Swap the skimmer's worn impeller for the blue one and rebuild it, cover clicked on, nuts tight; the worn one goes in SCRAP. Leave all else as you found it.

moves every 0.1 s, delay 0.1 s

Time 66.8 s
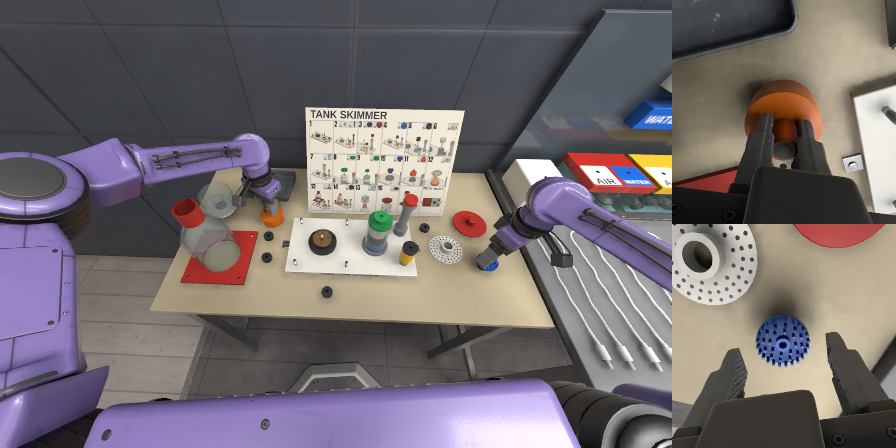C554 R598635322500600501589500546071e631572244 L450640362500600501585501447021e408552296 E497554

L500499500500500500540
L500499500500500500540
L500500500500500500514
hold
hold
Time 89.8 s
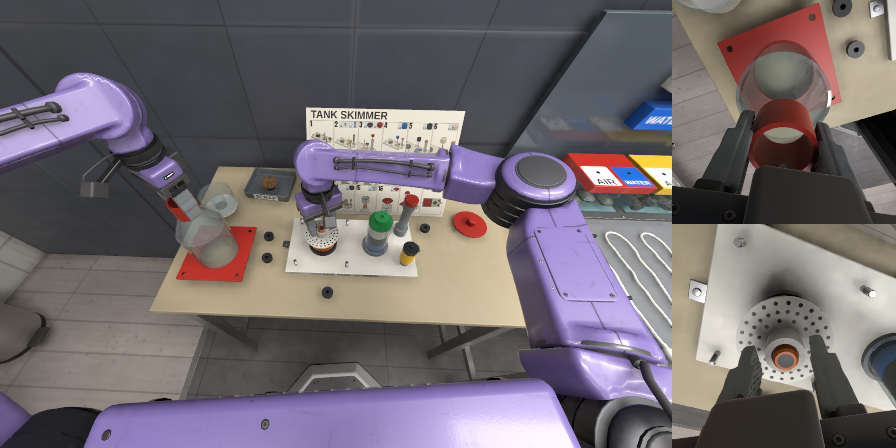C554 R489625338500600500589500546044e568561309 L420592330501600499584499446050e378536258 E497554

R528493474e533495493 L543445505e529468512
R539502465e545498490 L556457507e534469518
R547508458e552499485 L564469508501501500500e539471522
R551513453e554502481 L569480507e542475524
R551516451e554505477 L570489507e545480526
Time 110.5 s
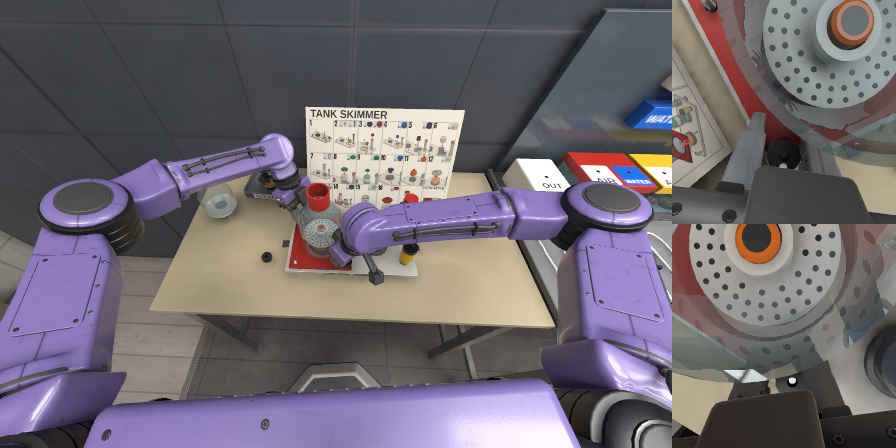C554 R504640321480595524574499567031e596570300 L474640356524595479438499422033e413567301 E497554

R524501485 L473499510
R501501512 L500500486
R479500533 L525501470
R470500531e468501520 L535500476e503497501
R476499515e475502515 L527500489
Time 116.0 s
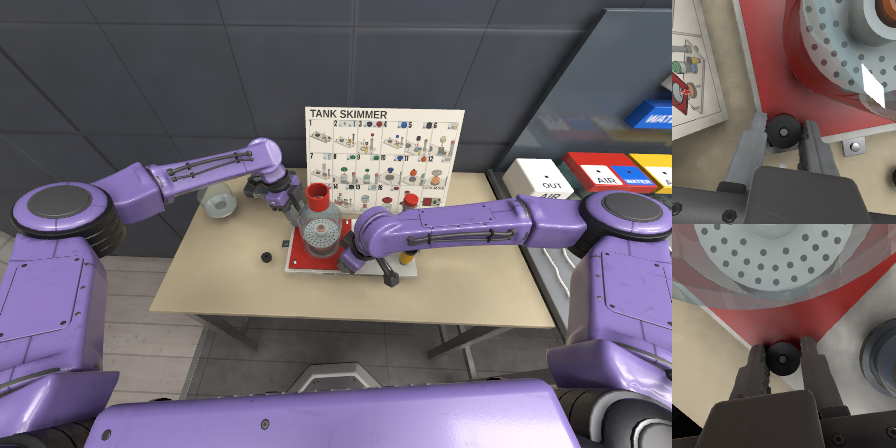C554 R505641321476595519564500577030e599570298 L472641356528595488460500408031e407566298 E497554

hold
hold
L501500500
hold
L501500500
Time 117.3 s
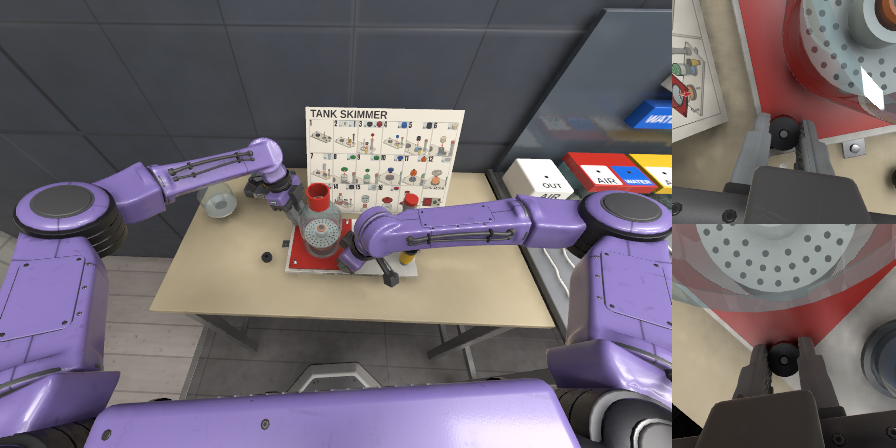C554 R505642321476595519564500577026e599570298 L473642356529595487460500408025e408566299 E497554

R500500500500512500500 L500499499500512500500
R501500500501515500500 L500499499500516500500
R501500500501516500500 L500499499501517500500
R501500500500517500500 L500499499501518500500
R501500500500518500500e493499504 L500499499501518500500
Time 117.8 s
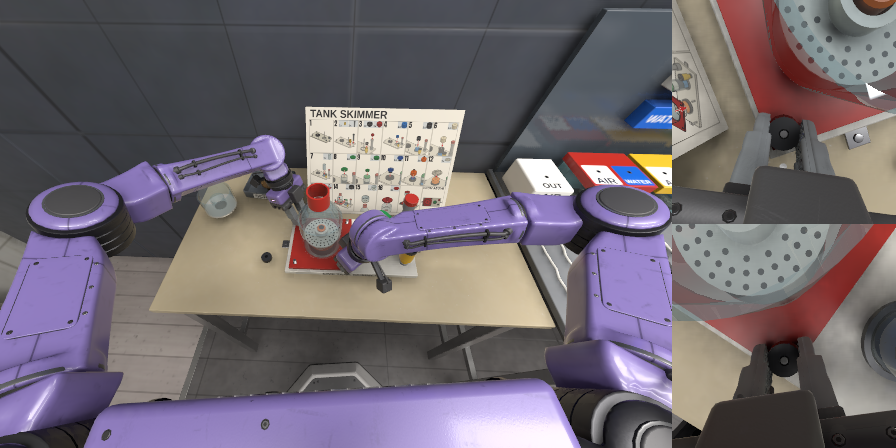C554 R505641321481595524578500562025e596568300 L473641355526595482443500418025e411567300 E497554

R501500500500518500500 L500499499500519500500
R501500500500516500500 L500499499500517500500
hold
hold
hold
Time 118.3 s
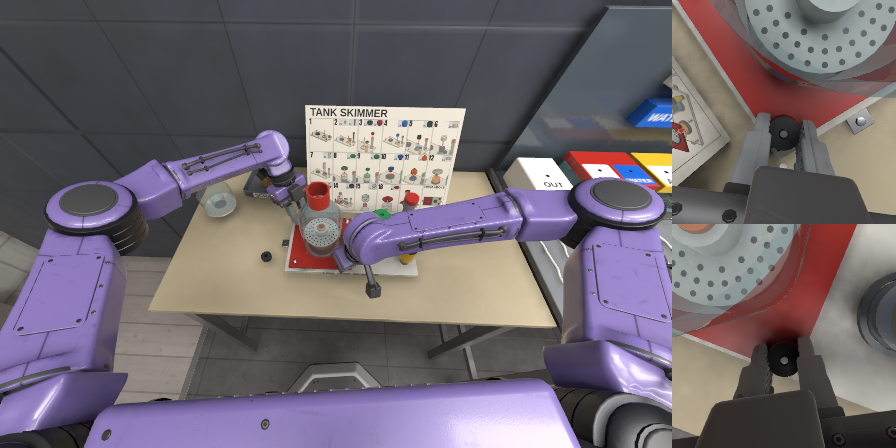C554 R505641321485595527588500548025e594567301 L473641355522595478429500429025e414568301 E497554

hold
R500500500501502500517 L500499499500503500517
hold
hold
hold
R500494500 L500496500500500500500
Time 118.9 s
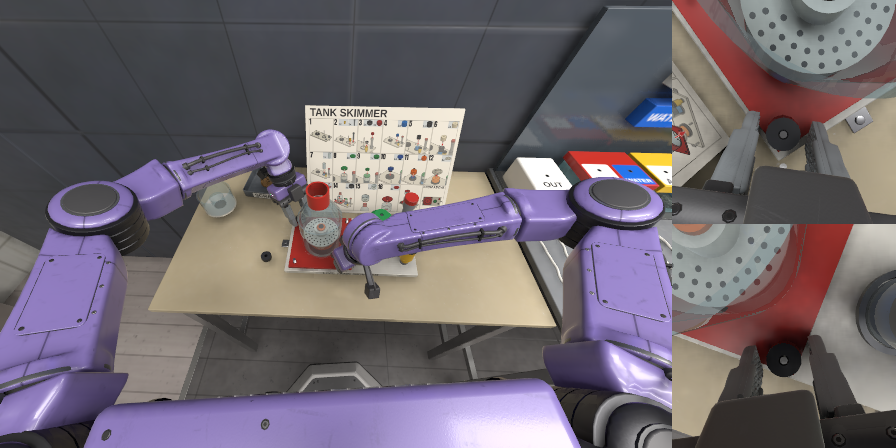C554 R505641321485595528588500547042e594567301 L473640355521595477428500431042e414568301 E497554

R500479500 L500484499500499500500
R502461500e507480495 L497474495501494500500
R505442502500498500500e511472491 L492473488501485500500e472482487
R511431505499496499500e517469485 L486481480500475500500e460481481
R519427510499492499500e523471479 L482491474499468499500e454484475
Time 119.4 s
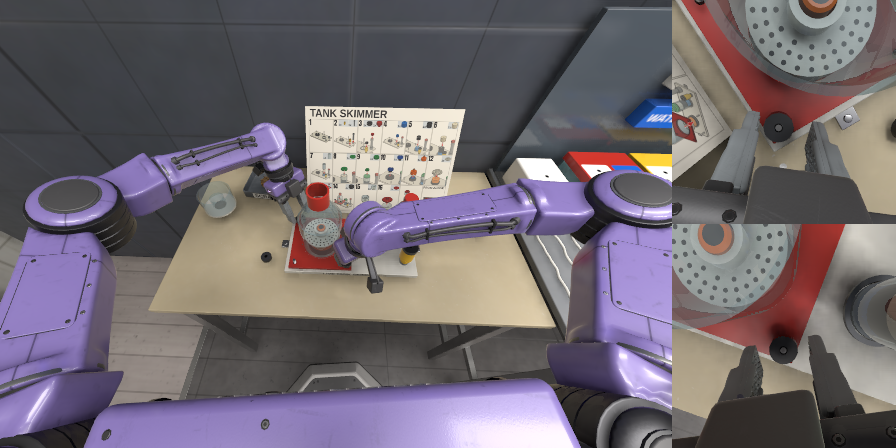C554 R506627321485595528588500547042e597559298 L471634353524595481436500423042e406563298 E497554

R528430515500489499500e530479473 L479497472499464499500e453484471
R540437521500485500500e535490469 L479502471499463500500e456487468
R550447526500481500500e538501466 L479505471500463500500
R559461532500478500500e536510466 L479508471499463500500
R564477535500475500500e531516469 L478510471499462500500
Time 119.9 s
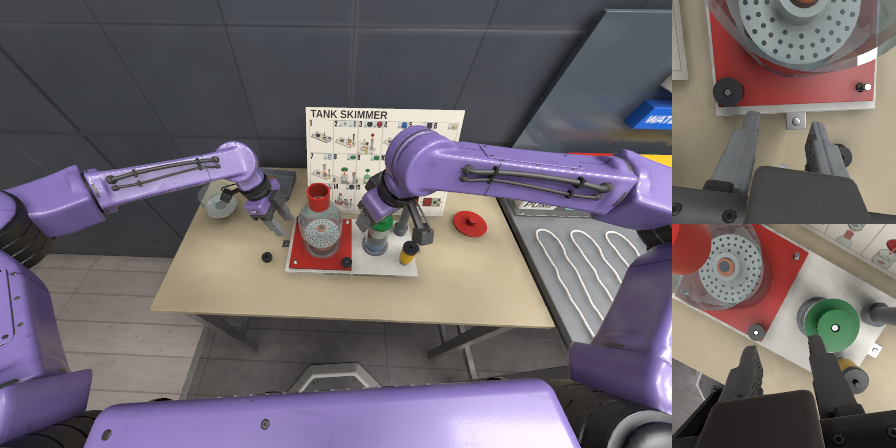C554 R524598331479595523574500567042e612555285 L461634340531595498491501400042e387557284 E497554

R567496537500474499500e526520473 L478511471499462500500
R567513536500475499500e521523477 L479511472499464500500
R563531533500477499500 L481510475499468500500
R557545529500479499500 L485508481499475500500
R548558524500482499500 L491505489500485500500
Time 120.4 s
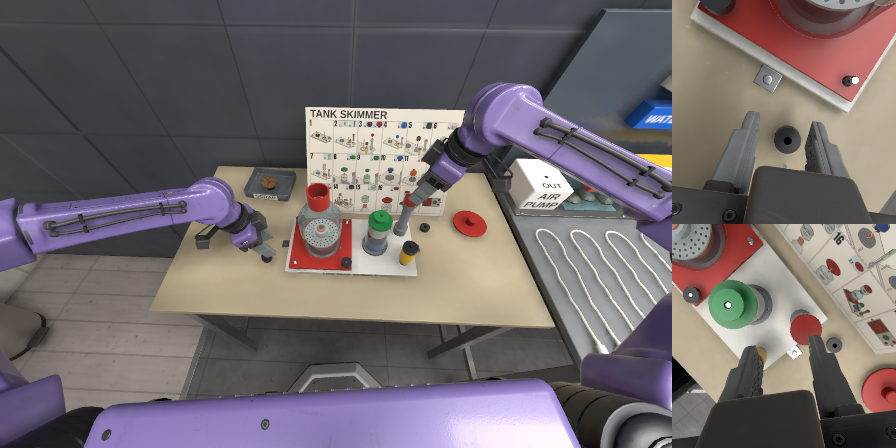C554 R549601345473595515547500588042e621564275 L453638329529595512539500408042e376555271 E497554

R538567520500486499500
R528572514500491500500
R518570510501494500500
R510559505e498518502
R504543502501498499500e499514501
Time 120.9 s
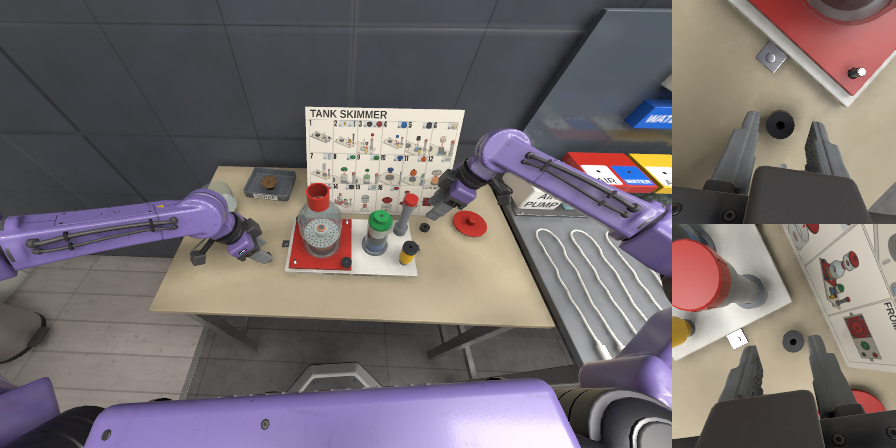C554 R564630352470595509531500595042e622572274 L451639327527595515547500412042e376555269 E497554

R501523500
hold
hold
hold
R500500500
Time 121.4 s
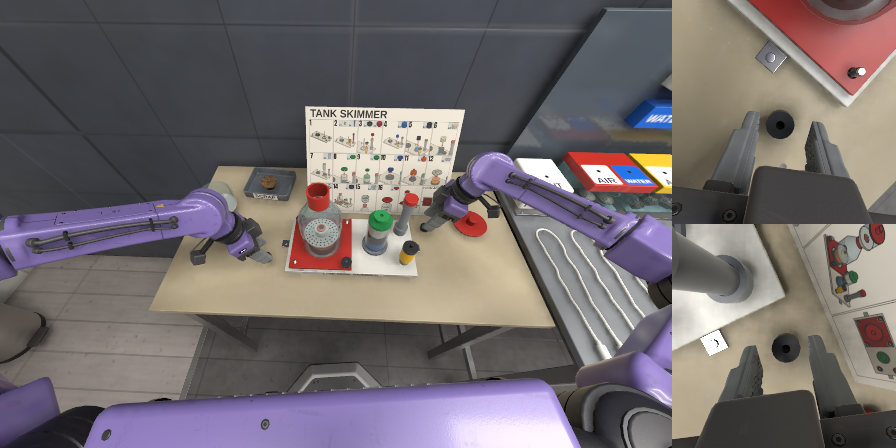C554 R564638352471595510530500595042e621574275 L451638327527595515547500412042e376555269 E497554

hold
L499500500
L498500500
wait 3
R499509500 L500509500
R499517500500500501500 L500517500
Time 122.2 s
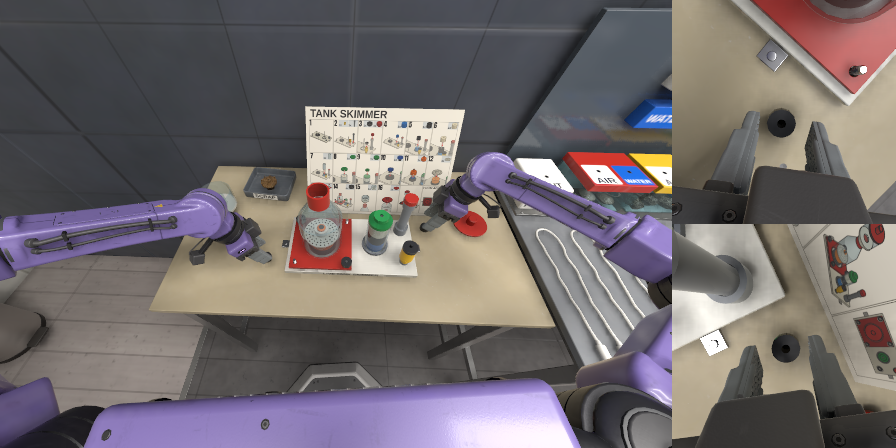C554 R564638352471595510530499595042e621574275 L451638327527595515547500412042e376555269 E497554

R500523500 L500523500499501500500
R500521500 L500520501
R500515500 L500514500
L500506500
hold
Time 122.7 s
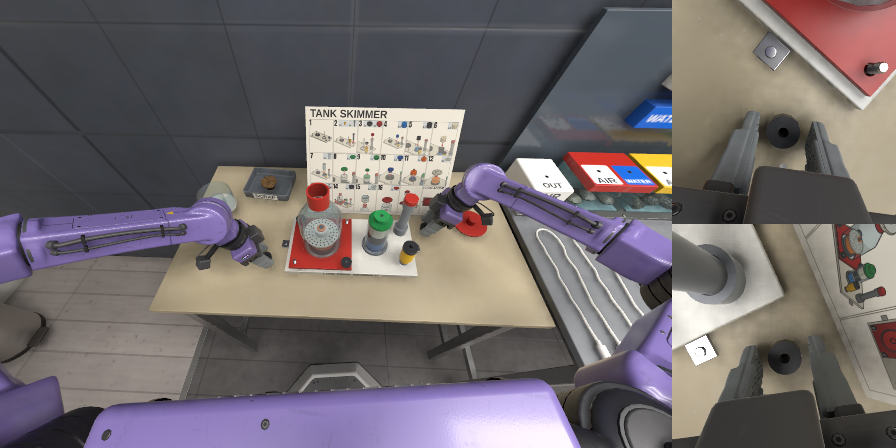C554 R564646352470595509530500595042e621576275 L451646327527595514546500411042e377557272 E497554

hold
R500500500500500500460 L500500500500499500460
R500500500500500500460 L500500500500499500460
R500500500500500500470 L500500500500500500473
hold
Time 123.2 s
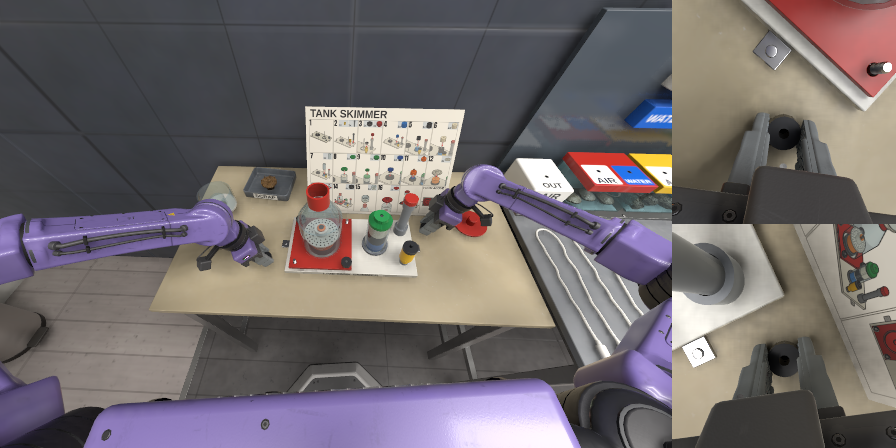C554 R564647352470595509530500595025e621576276 L451647327527595514546500411027e377557272 E497554

R500497500 L500498500
R500485500 L501490499500499500500
R498470502 L504481499500498500500
R492454508500497500500 L514476496500493500500e502489500
R485446515500492500500e489490517 L526476493500488500500
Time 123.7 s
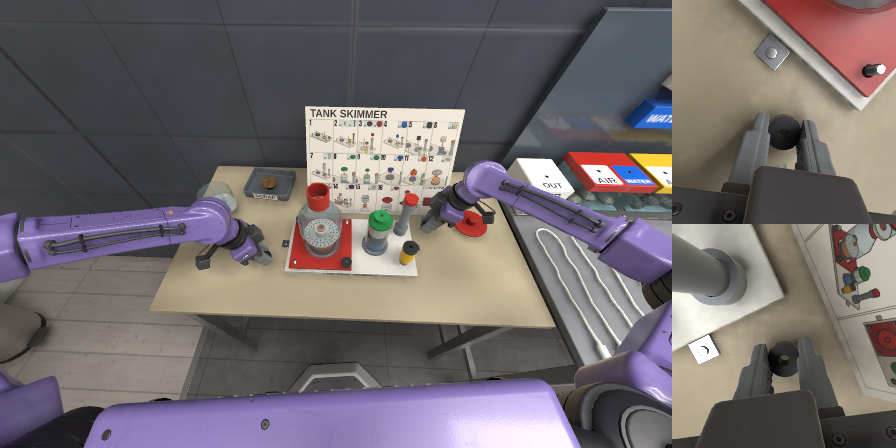C554 R564640352470595510530500595025e621573276 L451643327527595514548500412027e377555271 E497554

R473448525499486500500 L539481490500483500500
R462458531499481500500 L545487489500480500500
R450472532500477500500 L542492489499481499500
R441483529501473500500 L533496491499485499500
R435495519501470500500e447502542 L519498494500491499500e515492511
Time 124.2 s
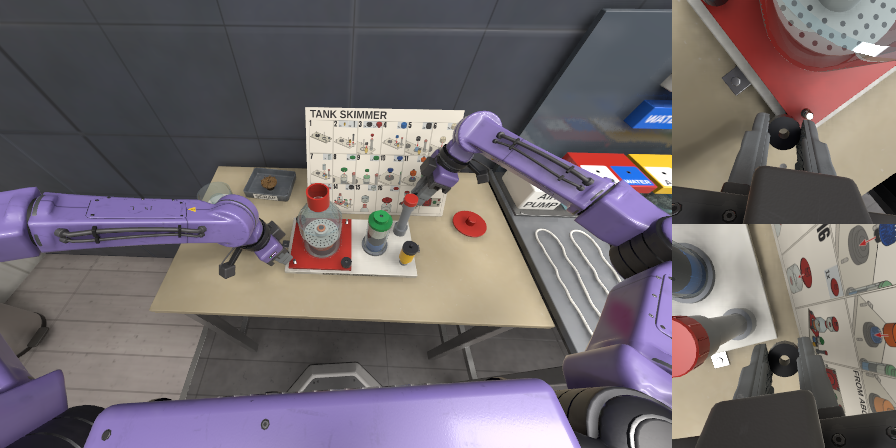C554 R549622364469595501505501600025e606570293 L468636323522595521569500427027e388545281 E497554

R432505507501469500500e447507535 Le506499505
R433515493501470500500e454510527
R435520483501471501500e461511519
R441524474500474501500e468514513
R448526469500477501500e473515510
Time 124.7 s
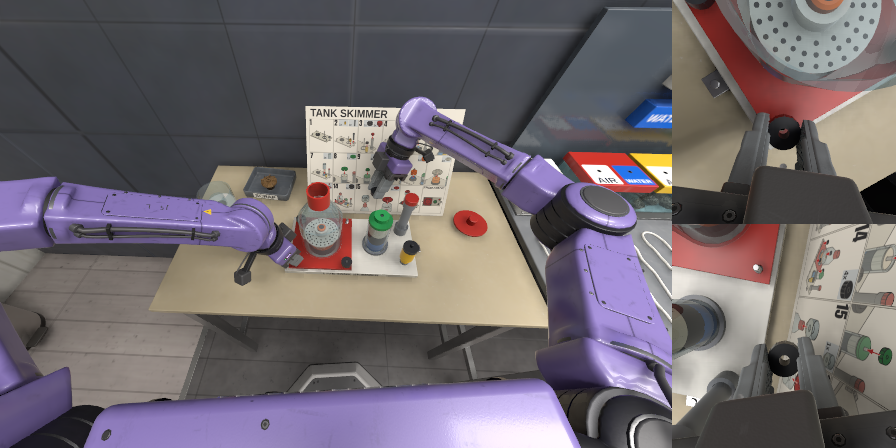C554 R520625364472595488460500592025e586572305 L471635322522595522572499431027e390544282 E497554

R461526471500482500500e482514505
R473523478500488500500
R486515488500494500500
hold
hold
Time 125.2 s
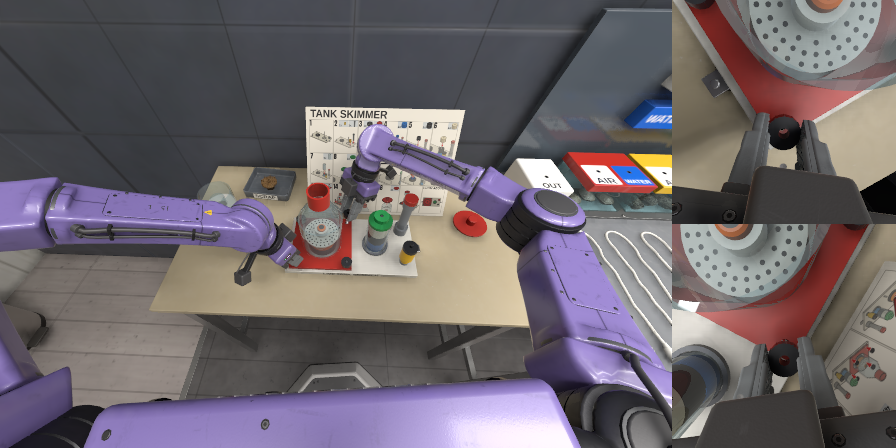C554 R506635354475595481441500581025e580578307 L471636322522595522572499431027e390545282 E497554

hold
R500504499500493500500 L500503500500506500500
R500508499500487500500 L500507500500513500500
R500513499500484500500 L500511500500516500500
R501515500500486500500 L499512500500514500500
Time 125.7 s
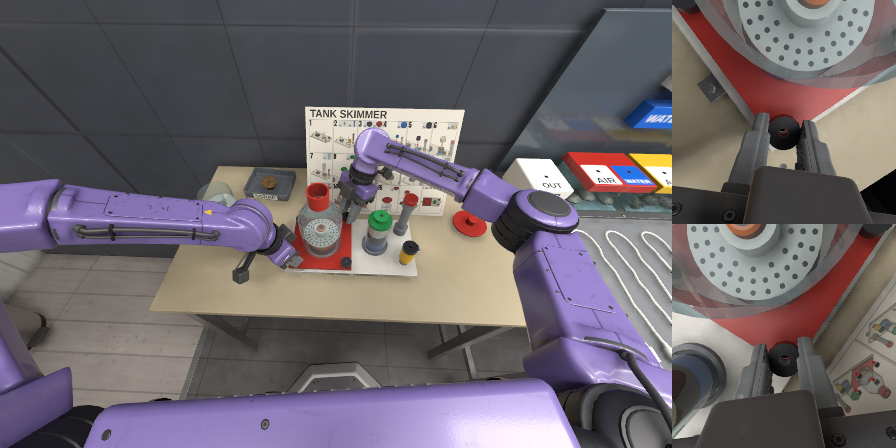C554 R506637354477595478432500573025e578579307 L471638322524595519564500423027e389547282 E497554

R500511500 L500510499500509500500
R500511500501496500500
hold
hold
hold
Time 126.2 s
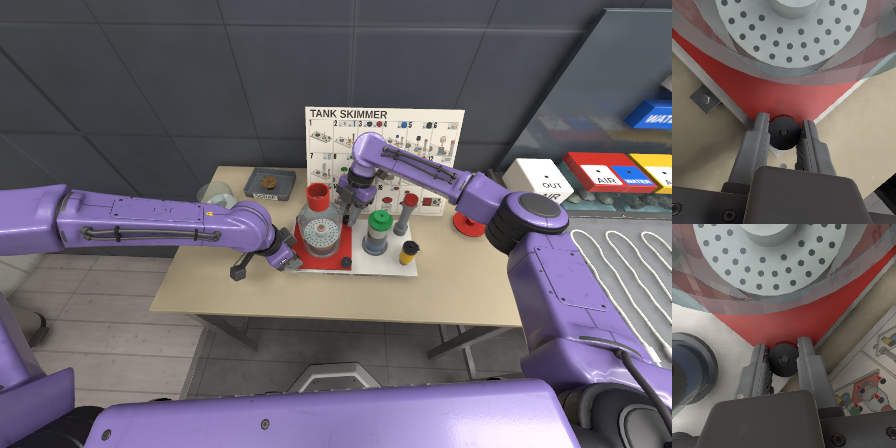C554 R506640354479595477427500568025e577580307 L471640322525595518557500418027e389549283 E497554

R500500500500500500500 L500500500
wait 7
R500500500500500500510 L500500500500500500510
R500500500500500500505 L500500500500500500504
hold
hold
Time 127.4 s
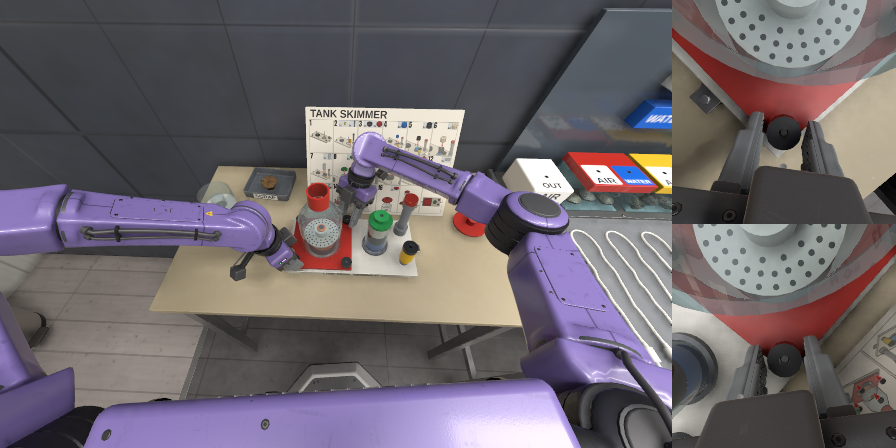C554 R506640354479595477427500568030e577580307 L471640322525595517557500418031e389549283 E497554

R497500499500501500500 L503500501500498500500
R487500495500508500500 L513499505500492500500
R480500491500515500500 L521499510500487500500
R485499487500519501500 L514499514500489500500
R499499491501517501500 L498499510500494500500
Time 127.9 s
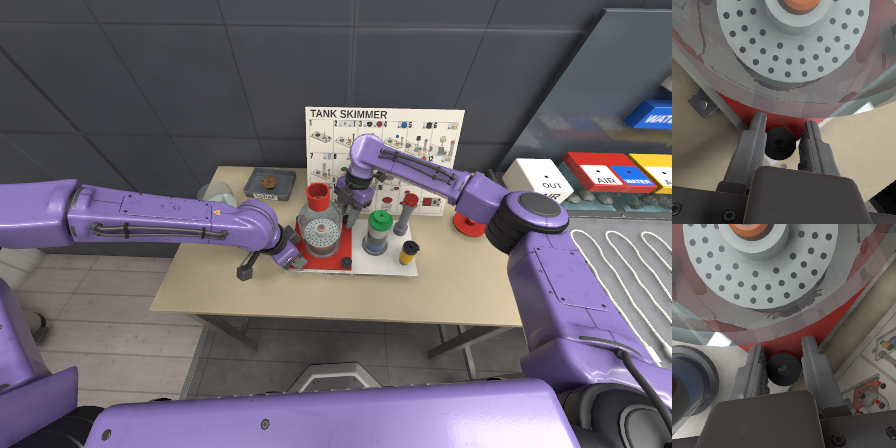C554 R502640352477595479434500575031e577579307 L475640325523595520565500424032e394546287 E497554

R524499505500511500500e524500493 L475500492e478503483
R538500520500505500500e518502494 L464500475e464505470
R532501527e504503498 L474500470e472503475
R509501518 L495500482e493499493
R479501499 L523501505e522496519
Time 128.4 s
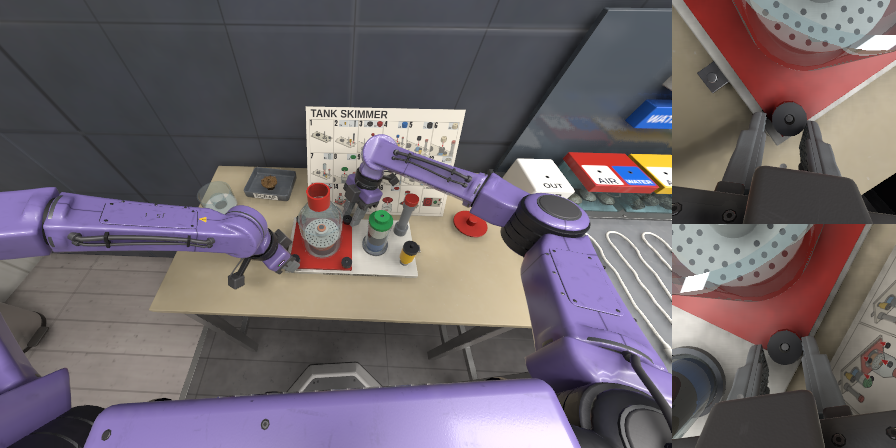C554 R511640357474595483445499583030e582580306 L467640319523595521568500426031e386547280 E497554

R463501481 L534501526e535497530
R469501474 L527501530
R490500482 L507500518
R522500502 L479500493
R537499518 L466499473
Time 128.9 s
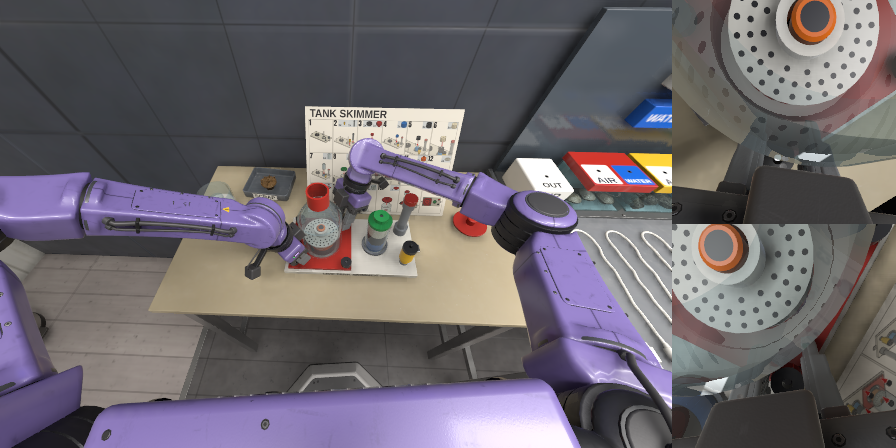C554 R502640350474595483444500583032e581579306 L474640326522595520568500426031e393547285 E497554

R532500525 L474499469e471503475
R508500517e491503502 L495500481
R479500498e483504505 L522501505
R463501481 L534501526
R469500475 L528500531
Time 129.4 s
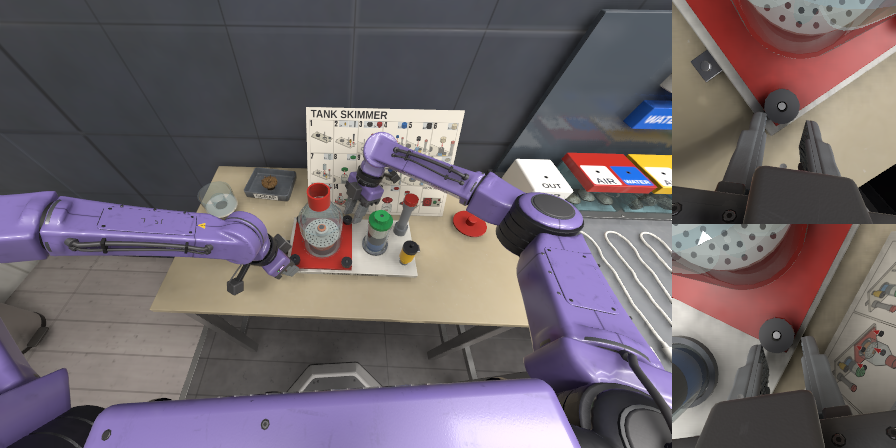C554 R506640355475595482444501583032e580580307 L472640322521595522568501427032e392547285 E497554

R491500482 L507501518
R521500502 L479500494
R537499518 L465499474e464505470
R532500525 L474499469
R510500518e492502502 L495500481
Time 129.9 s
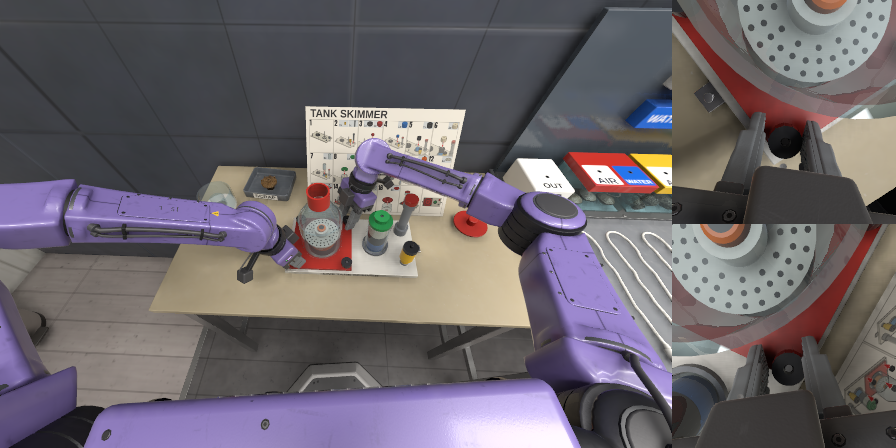C554 R510641356473595483445499583030e583579306 L467640319523595521568500426031e386548280 E497554

R479500498e483504505 L522500505
R463501481 L535501526
R468500474 L528500531
R491500482 L508501518
R521500502 L479500494
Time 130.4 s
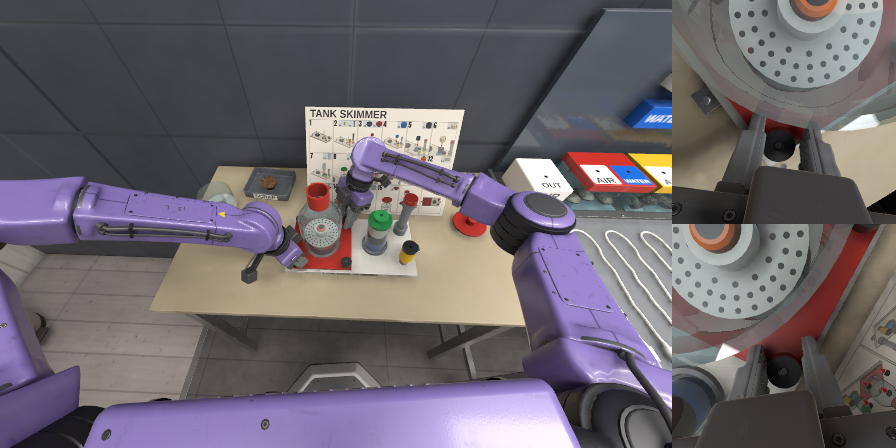C554 R501641351475595482444500583030e580579306 L475641325521595521568501427031e395547287 E497554

R537499519 L465500474e464506470
R532500525 L474499469
R510500518 L494500481
R481501499e485503504 L520500504
R466501483 L532501524
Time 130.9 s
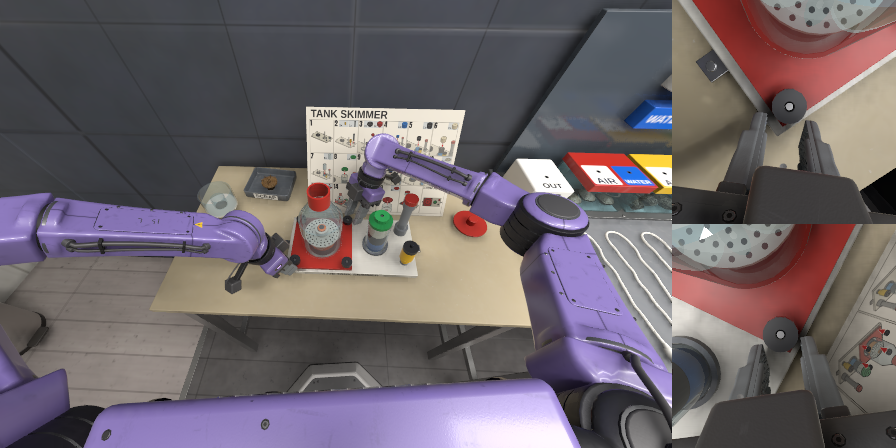C554 R510641358474595483444500583031e581579307 L468640318523595521568500426031e388548282 E497554

R471500476 L525501528
R491500483 L507501517
R518500500 L483500495e481506487
R531499514 L471499479
R526499521 L478499474
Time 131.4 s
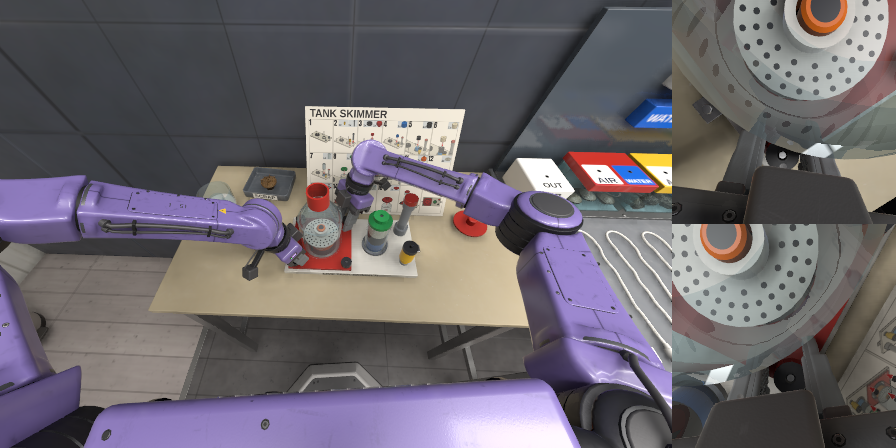C554 R505641352474595483444499583031e582579305 L472641323523595520568499426032e389548282 E497554

R507500515 L496499483
R484500500e486503504 L517500503
R472501486e487503504 L527500520
R477501480e499502500 L521501523
R493500485e509499497 L505500515
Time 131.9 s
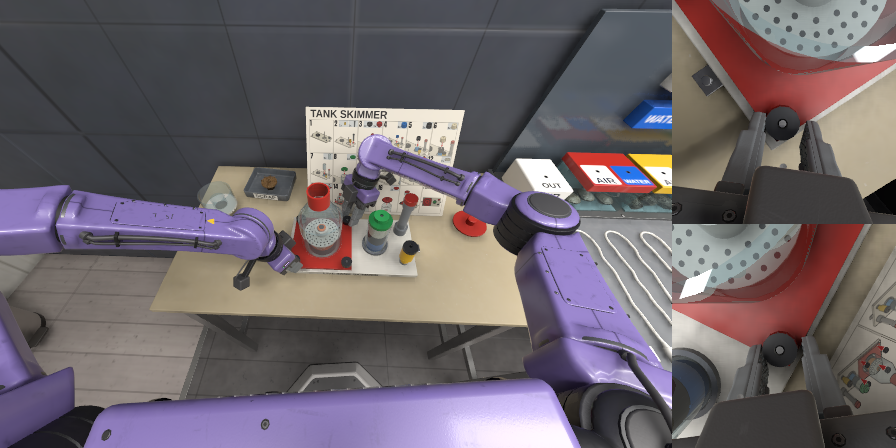C554 R505641354475595482444501583032e579579307 L473641323521595522568501427032e393547286 E497554

R515499499e515501495 L484500496
R526499512 L475499482
R521499518 L482499477
R507500514 L498500485
R485501501 L517500502
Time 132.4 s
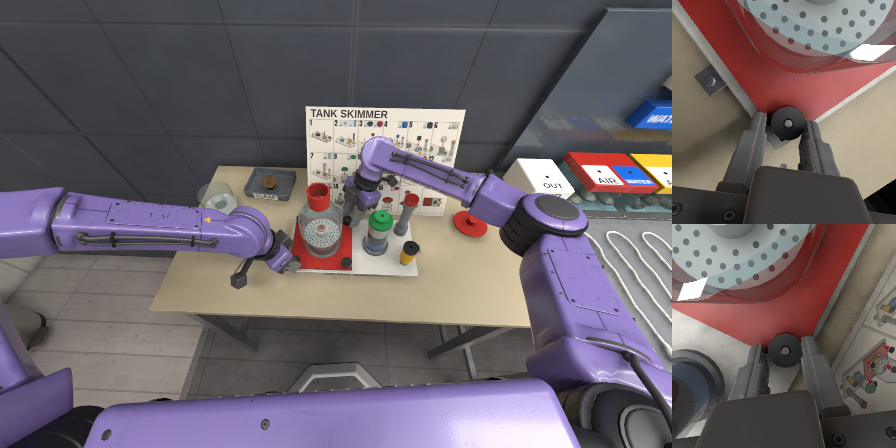C554 R509641356474595483445499583030e582579306 L469641319523595521568500426031e388548281 E497554

R474501488 L525501518e523500521
R477501482 L520501521
R493500485 L504500514
R515500499e516503494 L485500497
R527499512 L476500482500499499500
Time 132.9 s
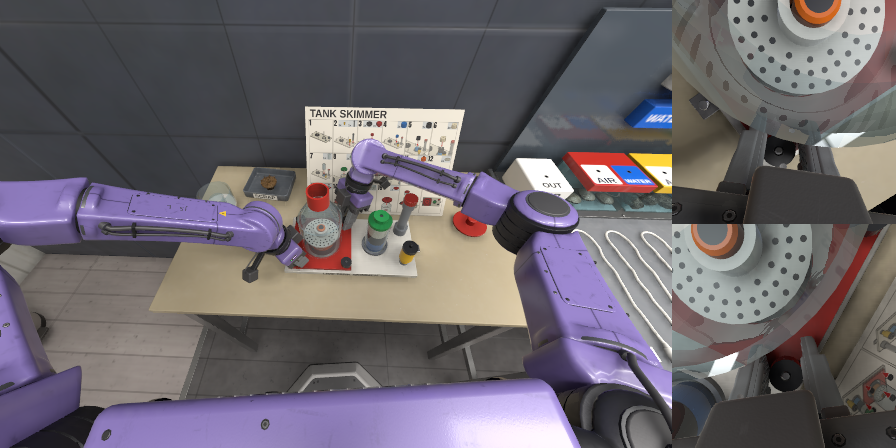C554 R503641351474595483444500583031e581579306 L473641324522595521568500426031e392548285 E497554

R522500519500499500500 L482500477500497500500
R508500516500496499500 L496499483500494500500
R495500503500489499500 L507500498500487501500
R489500492500484500500 L510500511500483501500
R490500490500487501500 L509500511500487500500e515497512
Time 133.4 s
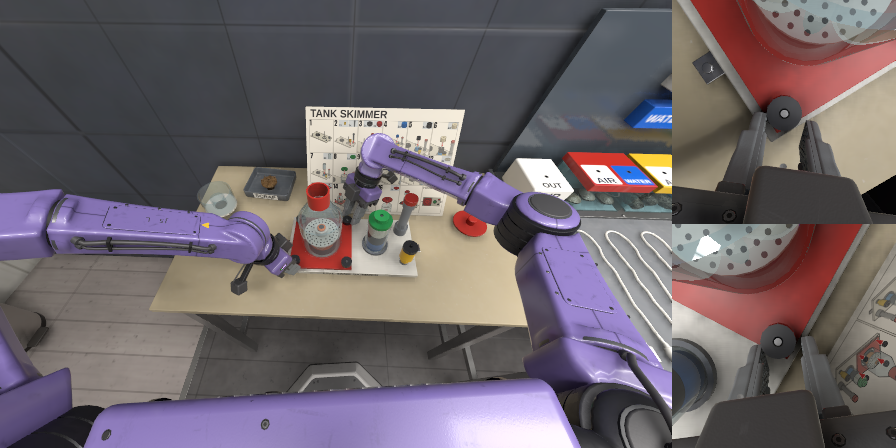C554 R508641357476595481438500578030e579579307 L470641319520595523575500434031e391546284 E497554

L506500507
R499500497500498500500
R499500499 L500500500
hold
R500500500500500500470 L500500500500500500470
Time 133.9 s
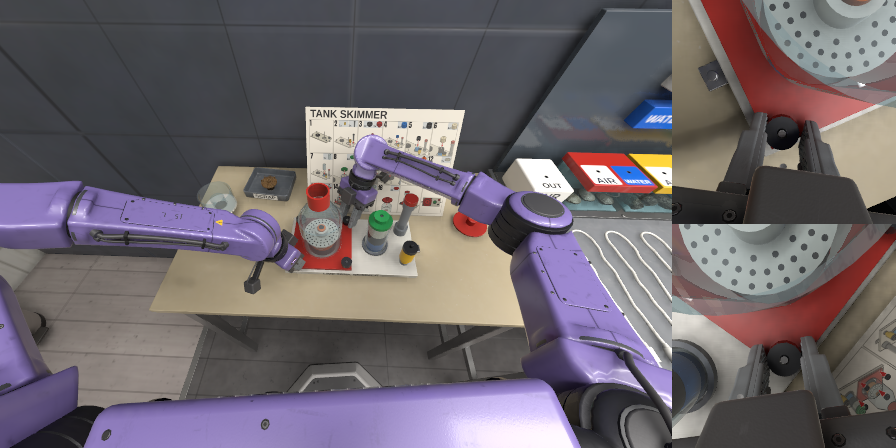C554 R506641354477595479431500572030e578580307 L471641322518595525580500440031e392547285 E497554

hold
hold
hold
hold
hold
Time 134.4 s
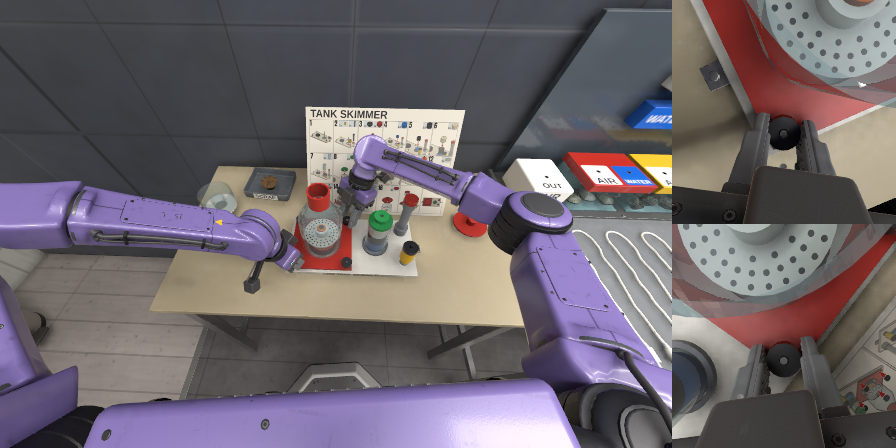C554 R506641354477595479431500572026e578580307 L471641322518595525580500440026e392547285 E497554

R500500501500502500500 L501500499500501500500
R500500501500506500500 L501500499500506500500
R500500500500512500500e507502498 L501500499500511500500
R500500500501515500500 L501500499499515500500
R500500500500517500500 L501500499499517499500
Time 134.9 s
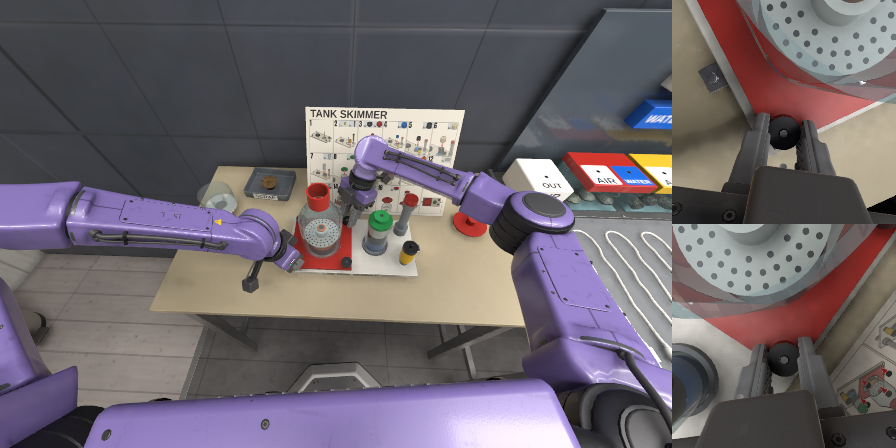C554 R506641354476595481437500578026e580580307 L471641322520595524576501434026e391547284 E497554

R500500500500516500500 L501500499500517499500
R500499500500517500500 L501500499500517499500
R500499500500518500500 L501500499500517500500
R500499500500517500500 L501499499500516500500e495508498
R500499500500512501500 L501499499500511500500
